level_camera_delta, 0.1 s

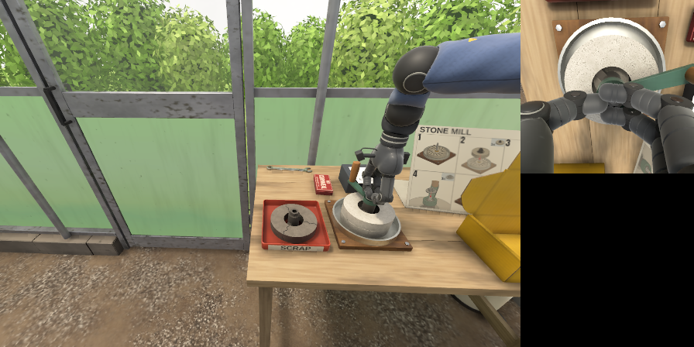R 340 409 503, 0 100 -1, 13 1 99, 0, tips 0 -11 158, 15 0 156, -15 3 158. Base. Head 7 32. Camera 1331, 0 54 84, 100 0 0

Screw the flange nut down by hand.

R499500503501517500500t500503499i500503502m500501501 B500500500
